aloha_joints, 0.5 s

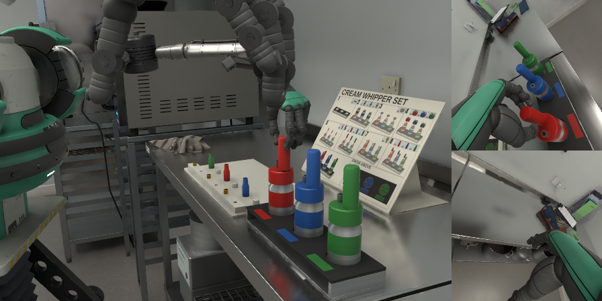R joints 121 96 -74 121 -91 101 -146, 339 -403 398, -1 0 -100, 98 -19 -1, 96, tips 15 -12 123, 21 106 124, 4 106 125, -13 107 122, -28 104 102. L joints 105 60 -101 90 118 -60 -38, 523 224 207, -1 1 -100, -47 88 1, 31, tips 16 -24 124, 24 -69 125, 6 -70 125, -10 -41 60, -22 -40 54. Torso joints 346. Base. Camera 351 -692 426, 5 97 -25, 100 -6 -3
[1.827, 1.039, -1.765, 1.569, 2.058, -1.048, -0.662, 0.32, 0.016, -0.024, 0.124, 0.024, -0.069, 0.125, 0.006, -0.070, 0.125, -0.010, -0.041, 0.060, -0.022, -0.040, 0.054, 2.120, 1.667, -1.289, 2.115, -1.581, 1.757, -2.550, 1.00, 0.015, -0.012, 0.123, 0.021, 0.106, 0.124, 0.004, 0.106, 0.125, -0.013, 0.107, 0.122, -0.028, 0.104, 0.102, 0.346, 0.000, 0.000, 0.000]

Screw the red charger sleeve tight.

[2.004, 1.079, -1.943, 1.916, 1.297, -1.006, 0.808, 0.33, 0.015, -0.023, 0.124, 0.023, -0.070, 0.125, 0.007, -0.070, 0.125, -0.010, -0.039, 0.066, -0.021, -0.039, 0.060, 2.116, 1.671, -1.294, 2.118, -1.585, 1.750, -2.551, 1.00, 0.015, -0.012, 0.123, 0.021, 0.106, 0.124, 0.004, 0.106, 0.125, -0.013, 0.107, 0.122, -0.028, 0.104, 0.102, 0.348, 0.000, 0.000, 0.000]
